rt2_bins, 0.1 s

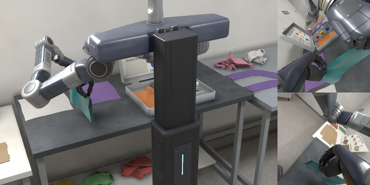R 297 228 179, -1 0 -100, 0 100 0, 0, tips 16 34 124, 23 50 124, 6 47 125, -10 43 56, -22 42 51. L 457 232 180, 0 0 -100, 0 100 0, 0, tips 17 -51 120, 24 -62 125, 5 -61 123, -10 -43 56, -22 -42 51. Base. Camera -1145 629 924, 81 -38 -45, -44 -90 -3

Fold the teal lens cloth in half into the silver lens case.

0 128 123 128 128 128 128 255 128 128 128 128 128 128 128 128 128 128 128 128 128 128 128 128 123 128 128 128 128 255 128 128 128 128 128 128 128 128 128 128 128 128 128 128 128 128 128 128
